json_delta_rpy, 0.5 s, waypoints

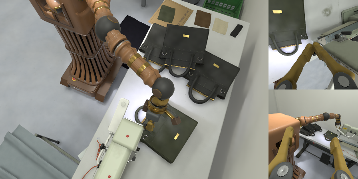R 354 -92 1238, -41 91 -7, 91 41 -7, 100. L 502 705 997, 42 4 -91, 91 -3 41, 0. Camera 667 704 1750, -35 -15 -93, -41 91 1

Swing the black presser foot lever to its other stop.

{"right": {"position": {"x": 0.0, "y": -0.1, "z": -0.1}, "rotation": {"roll": 0.0, "pitch": -0.1, "yaw": 0.0}}, "left": {"position": {"x": -0.1, "y": -14.5, "z": -4.2}, "rotation": {"roll": -3.0, "pitch": 0.2, "yaw": 0.5}}}
